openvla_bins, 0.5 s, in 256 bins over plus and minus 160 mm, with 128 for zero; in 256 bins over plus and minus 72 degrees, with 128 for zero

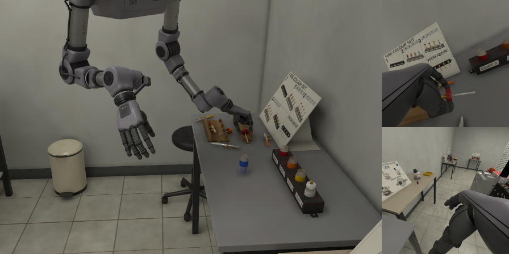R -121 46 1117, 46 80 38, 2 42 -91, 96, tips 15 -12 123, 26 105 124, 5 106 125, -16 106 122, -40 102 103. L 251 18 1733, 20 93 32, -95 27 -18, 15, tips 14 -25 124, 22 -65 126, 5 -44 63, -12 -43 56, -28 -40 51. Base. Camera 826, 1 -91 -42

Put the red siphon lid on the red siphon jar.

128 128 128 128 128 128 255 128 128 128 128 128 128 128 128 128 128 128 128 128 128 128 134 110 136 145 143 128 0 128 128 128 128 128 128 128 128 128 128 128 128 128 128 128 128 128 128
